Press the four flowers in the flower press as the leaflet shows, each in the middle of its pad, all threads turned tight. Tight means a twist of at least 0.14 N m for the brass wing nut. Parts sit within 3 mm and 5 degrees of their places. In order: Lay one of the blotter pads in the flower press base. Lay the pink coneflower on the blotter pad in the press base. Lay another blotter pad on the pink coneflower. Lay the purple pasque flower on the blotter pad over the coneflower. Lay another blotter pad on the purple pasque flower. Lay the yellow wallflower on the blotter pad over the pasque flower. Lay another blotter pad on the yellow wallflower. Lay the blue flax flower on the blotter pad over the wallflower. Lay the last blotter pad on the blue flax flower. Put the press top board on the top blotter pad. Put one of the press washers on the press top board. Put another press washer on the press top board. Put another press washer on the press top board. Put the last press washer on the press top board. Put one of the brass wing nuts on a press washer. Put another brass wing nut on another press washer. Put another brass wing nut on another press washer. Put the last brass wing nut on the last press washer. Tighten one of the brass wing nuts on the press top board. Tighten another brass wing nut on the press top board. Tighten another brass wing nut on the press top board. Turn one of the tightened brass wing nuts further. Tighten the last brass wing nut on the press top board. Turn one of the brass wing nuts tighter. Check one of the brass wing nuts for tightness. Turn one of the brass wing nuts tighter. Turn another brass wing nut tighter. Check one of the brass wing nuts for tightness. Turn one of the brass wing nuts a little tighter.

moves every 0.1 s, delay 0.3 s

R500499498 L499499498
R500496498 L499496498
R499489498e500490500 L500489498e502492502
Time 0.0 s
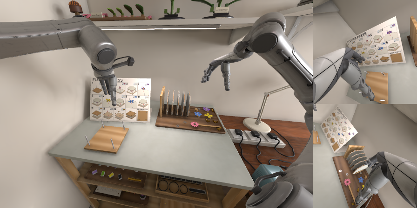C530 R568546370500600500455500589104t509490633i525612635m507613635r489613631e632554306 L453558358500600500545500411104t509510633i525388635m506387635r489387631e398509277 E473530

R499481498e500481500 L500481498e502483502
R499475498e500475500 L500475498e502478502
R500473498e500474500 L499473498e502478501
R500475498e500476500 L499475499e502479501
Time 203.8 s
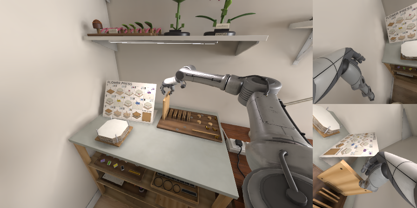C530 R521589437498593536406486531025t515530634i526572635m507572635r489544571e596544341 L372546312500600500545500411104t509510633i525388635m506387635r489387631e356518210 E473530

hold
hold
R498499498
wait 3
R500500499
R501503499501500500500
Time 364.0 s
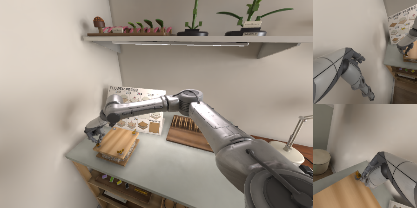C530 R425616347495600499402495480000t518544632i518556633m507549567r489546560e540562354 L383546290500600500545500411104t509510633i525388635m506387635r489387631e357518192 E473530

R501501499t503533482
R501502499t503532483
R501502499500502500500t503532483
R502502499500507500500t503532483
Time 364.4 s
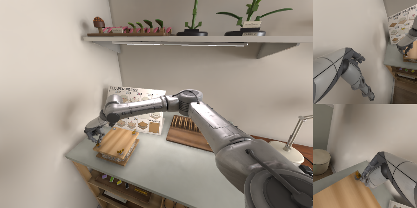C530 R424616347495600499402495480000t518544632i518556633m507549567r489546560e539562354 L383546290500600500545500411104t509510633i525388635m506387635r489387631e357518192 E473530

R503502499500512500500t503532483
R504502499500516500500t503532483
R504502499500518500500t503532483
R504502499500519500500t503532483
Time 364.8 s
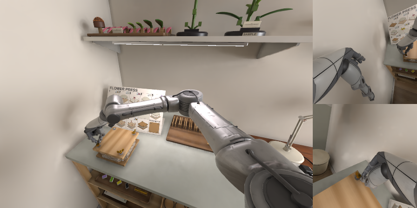C530 R424616347495600499401495484000t518544632i518556633m507549567r489546560e540562354 L383546290500600500545500411104t509510633i525388635m506387635r489387631e357518192 E473530

R504502498500520500500t503532483
R504502498500520500500t503532483e498509499
R503502498500519500500t503532483
R503501498500519500500t503532483
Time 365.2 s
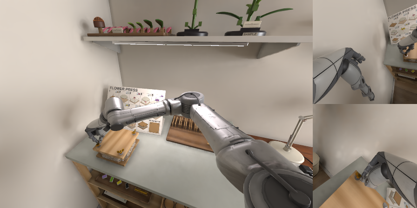C530 R425616347495600500400495508000t518544632i518556633m507549567r489546560e542565354 L383546290500600500545500411104t509510633i525388635m506387635r489387631e357518192 E473530

R503501498500520500500t503532483
R503501497500520500500t503532483
R503499497500516500500t503532483
R502498498t503532482
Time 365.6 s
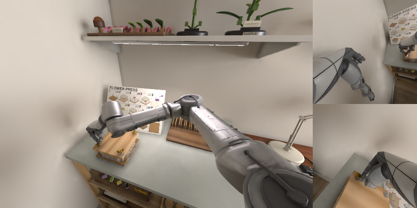C530 R426616347495600502407495535000t518544632i518556633m507549567r489546560e541568353 L383546290500600500545500411104t509510633i525388635m506387635r489387631e357518192 E473530

R501497498t503532482
Rt503532482
Rt503532482
Rt503532482
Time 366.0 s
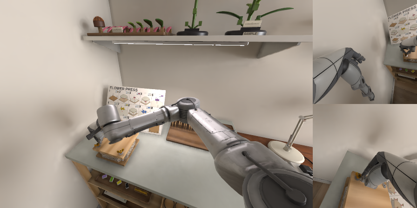C530 R427616346495600502416495554000t518544632i518556633m507549567r489546560e538571352 L383546290500600500545500411104t509510633i525388635m506387635r489387631e357518192 E473530

Rt503532482
Rt503532482
Rt503532482 L502499499
Rt502519492i504481491
R501499499t500502499i500498499
Rt500499500i500501500
R502500499
Rt500500499
R502499500i500500499
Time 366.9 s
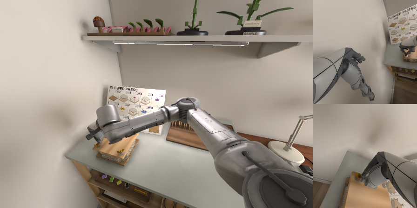C530 R427616346495600503416495554000t517542632i518557634m507549567r489546560e538571352 L383546290500600500545500411104t509510633i525388635m506387635r489387631e357518192 E473530

R502495500t500496500i500504500
R503487500t498490501i499510501m500499505r500498505
R504483500t498490502i498512502m500499504r500497507
R506483500i499507502m499499508r500497507
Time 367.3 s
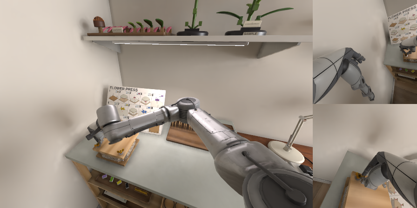C530 R427616346495600503416495554000t517541632i518559633m507549567r489546560e538571352 L383546290500600500545500411104t509510633i525388635m506387635r489387631e357518192 E473530

R506487500m499500505r500499506
R504493501m499501504r500500504
Rm500500502
R501499500i499500500m500500502r500500502
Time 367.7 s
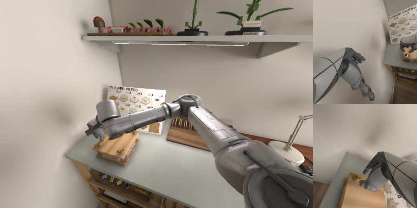C530 R428609346495600503416495554012t515531634i517571635m507547574r489543567e539568353 L383546290500600500545500411104t509510633i525388635m506387635r489387631e357518192 E473530

R501499499m500500502r500500501
Rm500500502
Rm500500502
hold
Rm500500502
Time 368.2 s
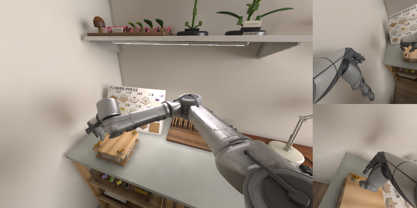C530 R429608347495600503416495554013t515530634i516571636m507548578r489543571e540567353 L383546290500600500545500411104t509510633i525388635m506387635r489387631e357518192 E473530

L504497500
L508494502500499501500
L516489507500498503500
L525483515501497505500
L532480523501497506500
L537479530500496506500e511477556
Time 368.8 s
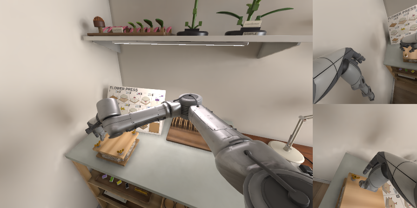C530 R429608347495600503416495554012t515530634i516571636m507547580r489543571e540567353 L384545290500600500546500411104t509510633i525388635m506387635r489387631e357517193 E473530

L539480535500497505500e517475560
L538481538500498503500
L536484540
L535487542501501500500
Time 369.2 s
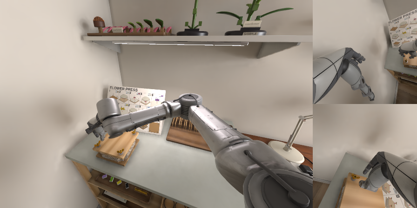C530 R429609347495600503416495554012t515530634i516571636m507547580r489543571e540567353 L396537299493600500550504413104t509510633i525388635m506387635r489387631e360510211 E473530

L534488543501502498500
L533488543501503496500
L531490541500504495500
L528492537500504495500
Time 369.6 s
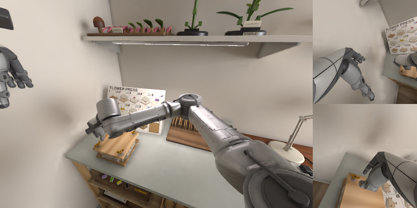C530 R429609347495600503416495554012t515530634i516571636m507547580r489543571e539567353 L410531316490600500551505414104t509510633i525388635m506387635r489387631e369502234 E473530

L523494529501503495500
L516495520501502496500
L509497510501502498500
L503498503501501499500
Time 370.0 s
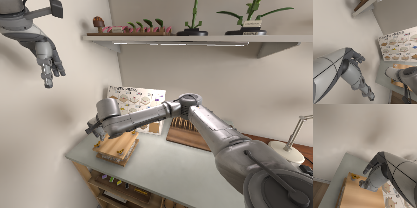C530 R429609346495600503416495554012t515530634i516571636m507547580r489543571e539567353 L423527334496600499547500412104t509510633i525388635m506387635r489387631e379501251 E473530

hold
hold
hold
hold
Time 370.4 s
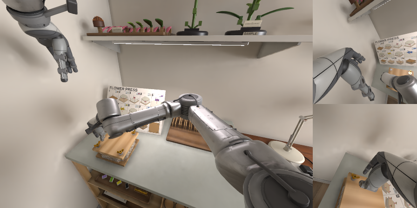C530 R429609346495600503416495554012t515530634i516571636m507547580r489543571e539567353 L428526340500600499545499411104t509510633i525388635m506387635r489387631e383501257 E473530

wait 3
R500493499
R500486499
R501478499
R501473499
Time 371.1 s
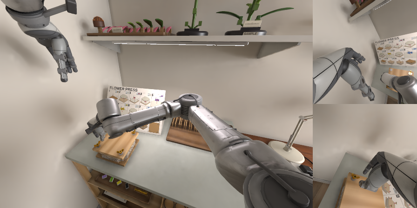C530 R429609346495600502416495554012t515530634i516571636m507547580r489543571e539567353 L428526340500600500545499411104t509510633i525388635m506387635r489387631e383501256 E473530

R501475499e497481501
R501482499
R500490499
R500496499
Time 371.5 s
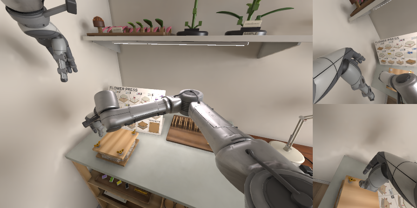C530 R429600346495600503416494554012t515530634i516571636m507547580r489543571e539562353 L428526340500600500545499411104t509510633i525388635m506387635r489387631e383501256 E473530

hold
R501499499
hold
B499500495
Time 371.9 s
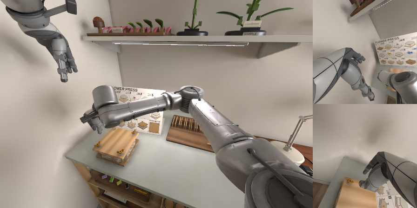C530 R429596346495600502416495554012t515530634i516571636m507547580r489543571e539558353 L428526340500600500545499411104t509510633i525388635m506387635r489387631e383501256 E473530

B498499487
B496499477
B494499467
B492499458
L502499498 B491498450
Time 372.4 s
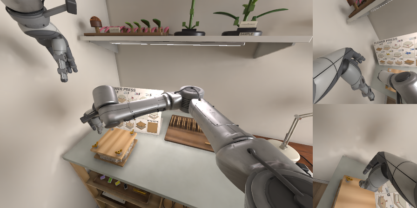C530 R429596346495600503416495554012t515530634i516571636m507547580r489543571e538558354 L428526340501600500545499411104t509510633i525388635m506387635r489387631e383501256 E473530

B490498443
B489498435
B487498429
B486497425
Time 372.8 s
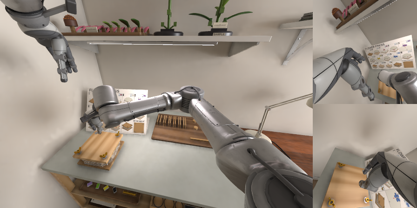C530 R429596346495600503416495554012t515530634i516571636m507547580r489543571e536558354 L428526340501600500545499411104t509510633i525388635m506387635r489387631e381501254 E473530

B486497421
B486498419
B485498417
B484497416
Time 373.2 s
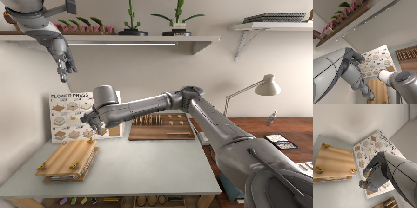C530 R429596346495600502416495554012t515530634i516571636m507547580r489543571e535558355 L428526340501600499545499411104t509510633i525388635m506387635r489387631e381501253 E473530

B485497417
B486498420
B486498423
B487498427
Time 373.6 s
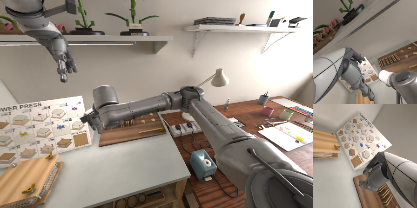C530 R429596346495600502416495554012t515530634i516571636m507547580r489543571e534558355 L428526340500600499545499411104t509510633i525388635m506387635r489387631e381501253 E473530

B488498432
B489498440
B490498447
B492498455
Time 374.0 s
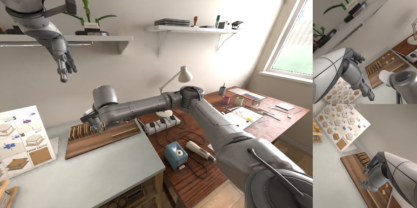C530 R429596346495600502416495554012t515530634i516571636m507547580r489543571e535558354 L428526340500600499545499411104t509510633i525388635m506387635r489387631e381501254 E473530

B494499463
B495499472
B497499482
hold
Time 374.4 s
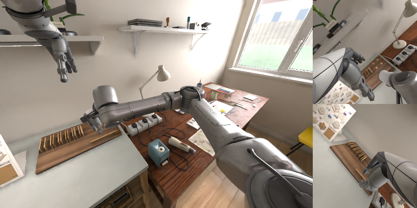C530 R429596346495600502416494554012t515530634i516571636m507547580r489543571e536558354 L428526340500600500545499411104t509510633i525388635m506387635r489387631e381501255 E473530

hold
hold
B500500500 E506500
E526501
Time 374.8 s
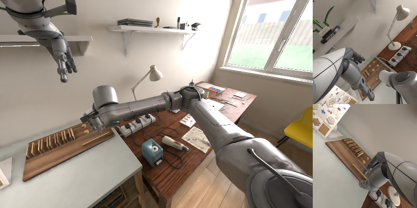C530 R429596346495600502416494554012t515530634i516571636m507547580r489543571e539558353 L428526340500600500545499411104t509510633i525388635m506387635r489387631e382501256 E473530

E558503
E592504
E621506
E637506
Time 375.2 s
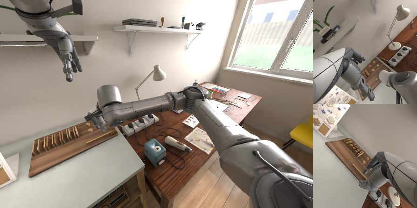C530 R435596350495600503419495559012t515530634i516571636m507547580r489543571e546558351 L434526344500600500541499409104t509510633i525388635m506387635r489387631e384501262 E476530

E640507
E629506
E604505
E568503
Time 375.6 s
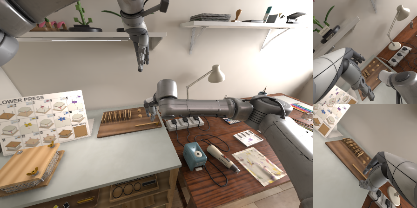C532 R503596366497600505457495590012t515530634i516571636m507547580r489543571e601557315 L499525361500600499492499400104t509510633i525388635m506387635r489387631e417500313 E505532

hold
hold
hold
hold
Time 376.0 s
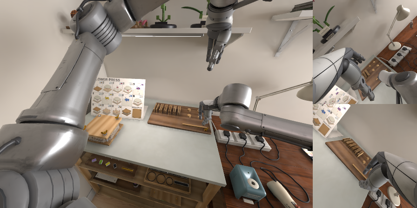C533 R561595353499600505498495600012t515530634i516571636m507547580r489543571e629557265 L556525350500600499452499412104t509510633i525388635m506387635r489387631e461500340 E529533

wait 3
Li499500500m500503500
Li497500500m499521497r499514501
Li494500500m499551481r499542493
Li493500500m500559454r500565465
Lm501541451r501552445
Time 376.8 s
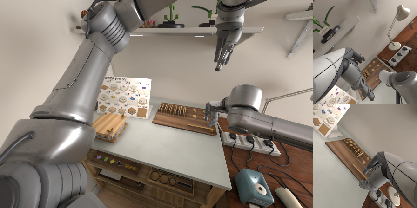C533 R565595351500600505501495600012t515530634i516571636m507547580r489543571e630557262 L559525348500600499449499414104t509510633i525388635m506388635r489387631e464500341 E531533

Lm501515465r502527453
hold
Lr501501493
Lr500499495
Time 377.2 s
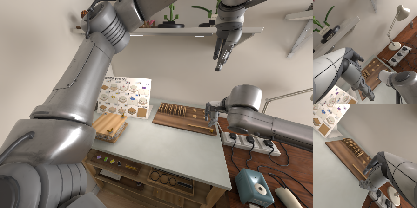C533 R565595351500600505501495600012t515530634i516571636m507547580r489543571e630557262 L559525348500600499449499414075t509510633i518388635m506450594r488452599e464500341 E531533

R503499496500500501500 Lr500499496
R509498492
R519497485499500503500
R529496479497500504500
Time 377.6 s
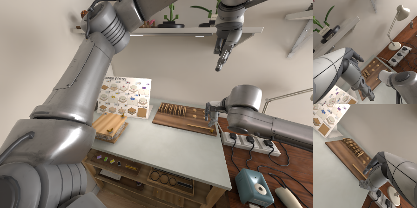C533 R565595351500600505501495600012t515530634i516571636m507547580r489543571e630557262 L559525348500600499449499414073t509510633i517389635m506453581r490457574e464500341 E531533

R538495474497500505500
R545493472497500505500
R548492471497500505500e524490452
R550490471498500503500e521487451
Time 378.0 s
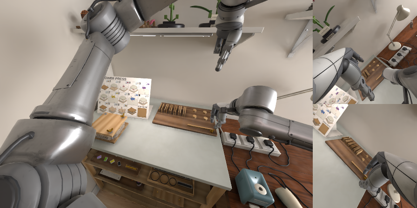C533 R573594345496600504501496600012t515530634i516571636m507547580r489543571e636557254 L559525348500600499449499414073t509510633i517389635m506453581r489457572e464500341 E531533

R549490472
R548490473
R548491472500500499500
R547490471501500498500
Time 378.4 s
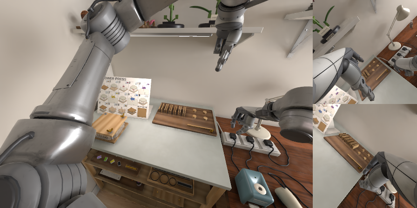C533 R592592334490599501501500600012t515530634i516571636m507547580r489543571e646553233 L559525348500600499449499414073t509510633i517389635m506453581r489457572e464500341 E531533

R546491469501500496500
R544492468502500495500
R539494468502500495500
R533496469502500496500
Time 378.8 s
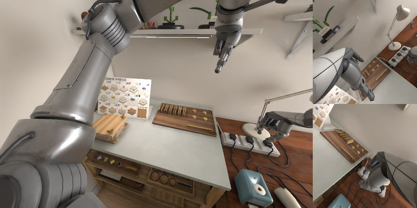C533 R613589322491600501501499600012t515530634i516571636m507547580r489543571e650549213 L559526348500600499449499414073t509510633i517389635m506453581r489457572e464500342 E531533

R524497475501500497500
R514498483501500497500
R506499491
hold
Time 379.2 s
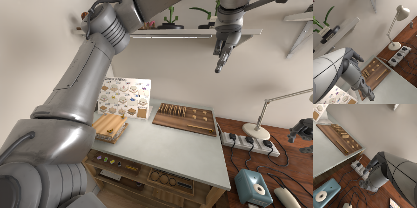C533 R630587309497600505500495600012t515530634i516571636m507547580r489543571e650545195 L559526348500600499449499414073t509510633i517389635m506453581r489457572e464500342 E531533

R499499499
hold
hold
hold
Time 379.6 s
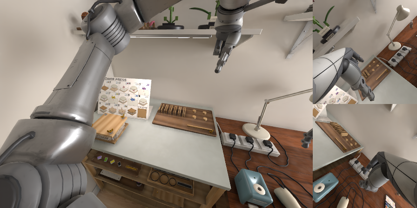C533 R635586304499600506500494600012t515530634i516571636m507547580r489543571e650543189 L559526348500600499449499414073t509510633i517389635m506453581r489457572e464500342 E531533

R498499500
R497499500
R497499500
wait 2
L499505501501498500500t500497501i499501500
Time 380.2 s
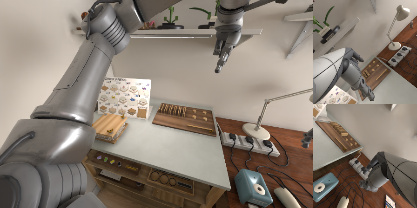C533 R635586304499600506500494600012t515530634i516571636m507547580r489543571e650543189 L559526348500600500449499414073t509510633i517389635m506453581r489457572e464500342 E531533

L501511503501496499500t501494501i499504501
L504522505502493498500t501491500i499507500
L506532508503491497500t502490500i500508500
L508541510503488497500t501490500i500507499
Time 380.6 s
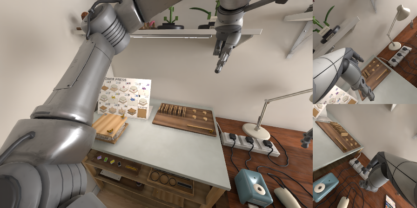C533 R634586304499600506500494600012t515530634i516571636m507547580r489543571e650543189 L559527348500600500450500413072t509510633i517390635m506453581r489457572e464501342 E531533

L509546511503486497500t501490500i500507499
L510549511504485496500t502490500i500508500
L511550511503485496500t502490500i500510500
L511549512502485497500t502489500i500511500
